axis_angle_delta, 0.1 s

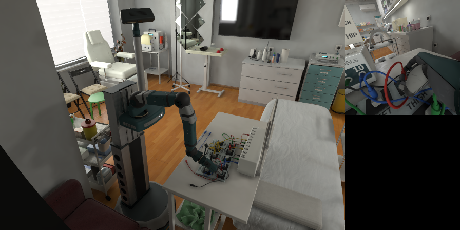R 663 80 891, 55 57 -61, 75 -66 5, 0, tips 19 40 104, 18 60 107, 6 45 62. Base. Camera 1026 -962 1915, -51 71 -49, 82 57 -3

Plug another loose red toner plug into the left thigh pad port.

position: 0.0 -0.1 0.2; rotation: 0.45 -0.33 -0.83 0.4; thumb: -0.1 0.4 -0.1; index: 0.1 -0.7 -0.3; middle: 0.0 0.0 0.0
base: 0.0 0.0 0.0
